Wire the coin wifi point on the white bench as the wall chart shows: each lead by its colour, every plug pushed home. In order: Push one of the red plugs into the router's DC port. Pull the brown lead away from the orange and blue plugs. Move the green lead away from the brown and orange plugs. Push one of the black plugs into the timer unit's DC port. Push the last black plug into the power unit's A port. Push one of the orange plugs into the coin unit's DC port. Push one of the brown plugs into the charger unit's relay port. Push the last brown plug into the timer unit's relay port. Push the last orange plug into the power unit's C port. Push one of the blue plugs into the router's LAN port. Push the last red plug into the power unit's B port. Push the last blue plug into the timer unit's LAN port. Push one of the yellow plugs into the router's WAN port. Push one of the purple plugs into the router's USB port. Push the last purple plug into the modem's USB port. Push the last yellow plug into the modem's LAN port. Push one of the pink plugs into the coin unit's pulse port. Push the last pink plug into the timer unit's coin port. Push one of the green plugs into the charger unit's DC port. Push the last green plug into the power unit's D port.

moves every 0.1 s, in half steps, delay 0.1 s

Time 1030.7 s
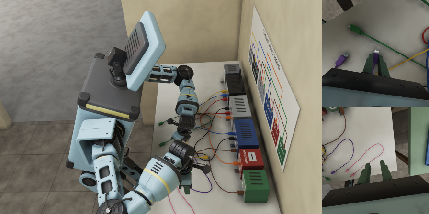C540 R504756423507600499494500400028e445714371 L495812535477594525573500569014e509744598

hold
hold
L500488500500496500500
L500470500500494500500
L500448500500488500500e508470509
L499430498500482500500e509462511
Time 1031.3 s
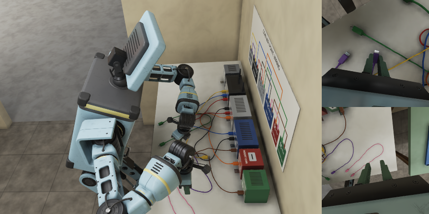C540 R504756423507600499494500400028e445714371 L495804535475594523568500573014e510741599

L501414497500472500500e506458518
L502404499501464502500e504456523
L502392499501454502500e502450527
L503382498501444502500e501444532
L505376497498442501500e498438532
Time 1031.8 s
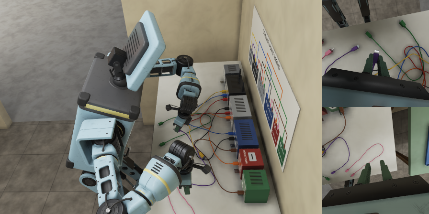C540 R504756423507600499494500400028e445714371 L496779535469594513538500593014e511727605

L503376498499442503500e495438531
L507376500501440502500e491434531
L509378504501438502500e485434534
L516386516499432503500e475436548
L526398531498426501500
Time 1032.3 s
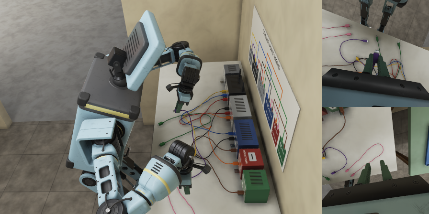C540 R504756423507600499494500400028e445714371 L499743537467594491474500596014e507710615

L537424555500424500500
L547452575501426502500
L554486591499430503500
L558512601500436500500e424516587
L559530602502442499500e426520575
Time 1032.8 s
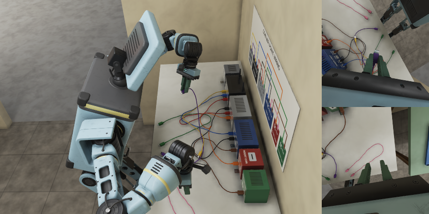C540 R504756423507600499494500400028e445714371 L511736557477594473424500565014e490707638

L557538603502448499500e429520561
L557544603500452500500e431520553
L557544603502452499500
L556546602502450499500
L556544602502448499500
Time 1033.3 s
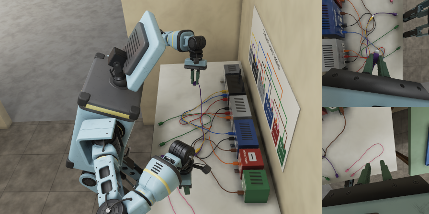C540 R504756423507600499494500400028e445714371 L528749587494594466402500517014e473713651

L556550602502446499500
L557556599502444499500
L556560597500440500500
L554564594500436500500
L553572589501432497500
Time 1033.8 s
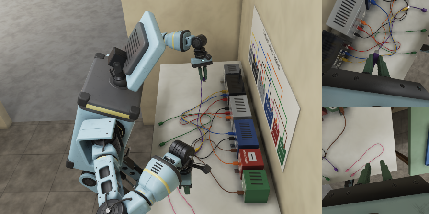C540 R504756423507600499494500400028e445714371 L542765613512594468407499462014e463717656

L551578586501430497500e489508504
L548582581502426499500e494510501
L546584577500424500500e503512498
L546588573499424498500
L544586569501426497500
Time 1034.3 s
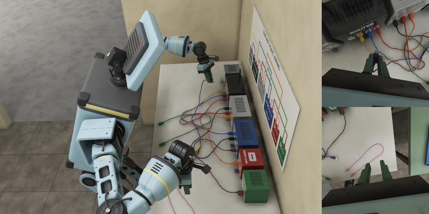C540 R504756423507600499494500400028e445714371 L555788635530594484453499412014e463721656

L540576555501436497500
L538566540499450498500
L539556523500462500500
L538548510500472500500
L535534500502482499500
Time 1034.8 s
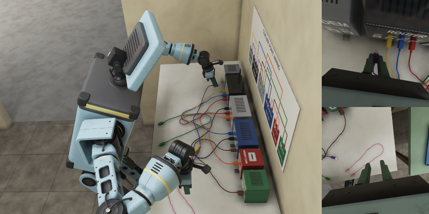C540 R504756423507600499494500400028e445714371 L564803643533594496489500401014e472727651

L531520498502488499500
L521510497
L512504497
hold
hold
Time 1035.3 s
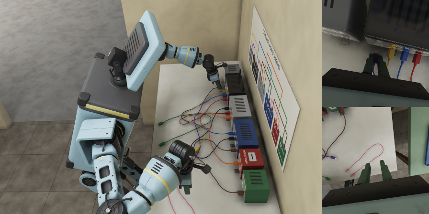C540 R504756423507600499494500400028e445714371 L569806643534594498494500400014e477729648

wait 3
L506500499
L515500498
L518500499499502503500
L516500500
L518500499500500500500
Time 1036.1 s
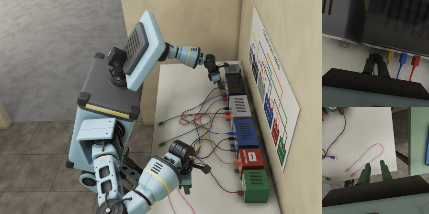C540 R504756423507600499494500400028e445714371 L572806643533594498494500400014e480730645

L518500499e518496487
L520500498
L525500499
hold
hold
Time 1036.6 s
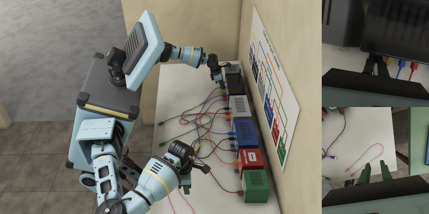C540 R503756423507600499494500400028e445714371 L575805643532595498494500400014e484730643

L504500500
L497500499
L496500500
hold
L497500499
